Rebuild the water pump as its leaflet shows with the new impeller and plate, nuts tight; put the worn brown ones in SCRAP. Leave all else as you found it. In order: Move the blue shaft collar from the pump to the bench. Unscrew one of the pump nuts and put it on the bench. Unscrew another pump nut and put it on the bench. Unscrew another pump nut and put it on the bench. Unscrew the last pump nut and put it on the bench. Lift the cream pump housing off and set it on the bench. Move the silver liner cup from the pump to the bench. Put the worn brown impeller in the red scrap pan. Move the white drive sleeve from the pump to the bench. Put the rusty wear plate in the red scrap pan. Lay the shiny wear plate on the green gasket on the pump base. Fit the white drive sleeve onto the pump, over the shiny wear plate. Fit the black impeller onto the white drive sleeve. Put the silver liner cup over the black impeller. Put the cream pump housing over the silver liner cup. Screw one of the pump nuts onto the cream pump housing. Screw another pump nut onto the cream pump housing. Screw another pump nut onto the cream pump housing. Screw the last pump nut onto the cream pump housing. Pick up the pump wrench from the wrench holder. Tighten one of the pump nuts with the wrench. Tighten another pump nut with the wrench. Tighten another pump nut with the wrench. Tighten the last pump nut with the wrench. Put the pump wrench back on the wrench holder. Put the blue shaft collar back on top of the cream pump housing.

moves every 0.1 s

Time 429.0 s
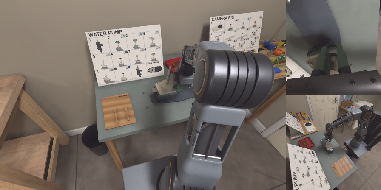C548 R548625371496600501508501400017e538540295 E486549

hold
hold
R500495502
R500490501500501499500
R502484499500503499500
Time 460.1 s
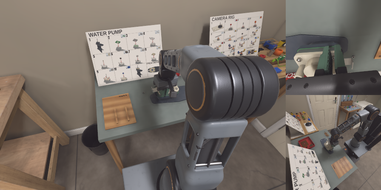C548 R526624362500600500406500466009e532537287 E486549

R494500499500547500500
R493500500500559500500
R493500502500561500500
R493500504500561500500
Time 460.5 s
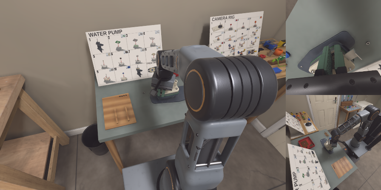C548 R523624362500600500409500541009e532538287 E486549

R494500505500561501500
R496500506500562501500
R497500507500560500500
R499500506500554500500
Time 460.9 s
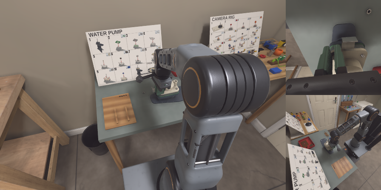C548 R521624365500600499474501596009e531538290 E486549

R500500505501545500510
R500500503501527500506
R500500501500510500500
hold
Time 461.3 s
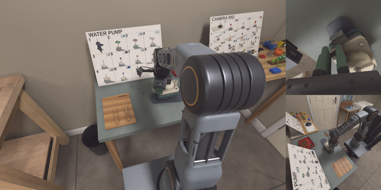C548 R521625366500600500516500599015e531538291 E486549

R500500500500496500500
R501500497500475500500
R501500494500452500500
R502500493500441500500
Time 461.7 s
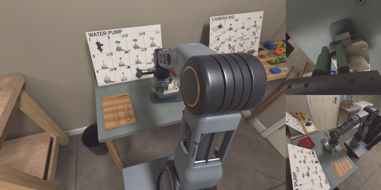C548 R521625365500600500482500598015e531538290 E486549

R503500493500439500500
R505500494500438500500
R506499495500438500500
R506500497500439500500
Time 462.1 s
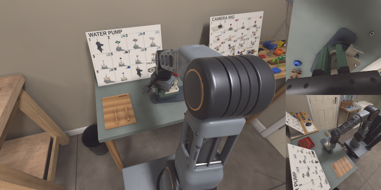C548 R523624363500600500412500548015e532538287 E486549

R507500498500440500500
R507500500500446500500
R506500501500455500485
R503500501500473500500
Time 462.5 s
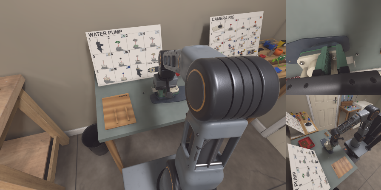C548 R526625362500600500404500473015e532537287 E486549

hold
hold
hold
hold
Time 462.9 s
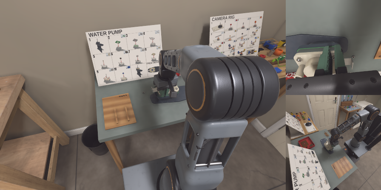C548 R526625362500600500406500465009e532537287 E486549

R499500500500504500500
R497500499500524500500
R494500499500547500500
R493500500500559500500
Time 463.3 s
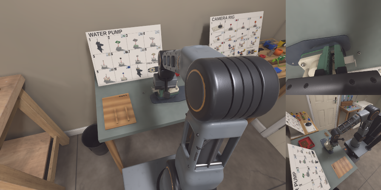C548 R525625362500600500400500498009e532537287 E486549

R493500502500561500500
R493500504500561501500
R494500505500561501500
R495500506500561501500
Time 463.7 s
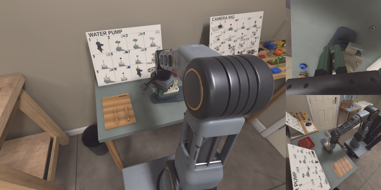C548 R522625363500600500435500576009e531538288 E486549

R497500507500560500500
R498500506500554500500
R500500505500545500510
R500500503500527500506
